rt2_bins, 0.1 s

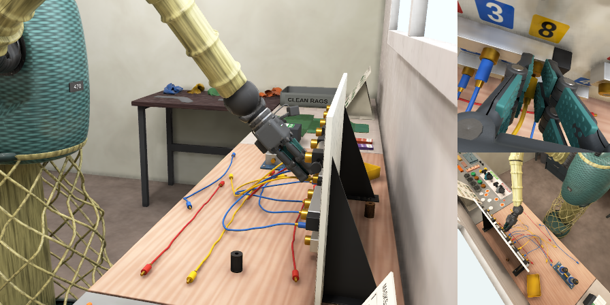R 888 -48 187, 70 7 -72, 9 -100 0, 13. Camera 1090 -1113 527, -34 90 -27, 94 35 0

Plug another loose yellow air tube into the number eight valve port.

0 131 129 127 128 128 128 255
